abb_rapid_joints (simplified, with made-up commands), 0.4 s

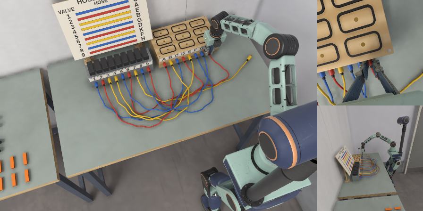R joints 20 55 31 74 -33 51 17, 682 -29 55, 16 0 -99, -1 -100 0, 14. Torso joints 381. Base. Camera -152 506 1295, 44 -12 -89, -32 -95 -3
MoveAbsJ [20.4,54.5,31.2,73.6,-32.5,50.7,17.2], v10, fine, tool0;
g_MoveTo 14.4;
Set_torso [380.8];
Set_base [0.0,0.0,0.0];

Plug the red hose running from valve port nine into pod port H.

MoveAbsJ [21.3,52.3,30.9,77.8,-32.8,47.2,18.4], v50, fine, tool0;
g_MoveTo 0.0;
Set_base [0.4,0.0,0.0];
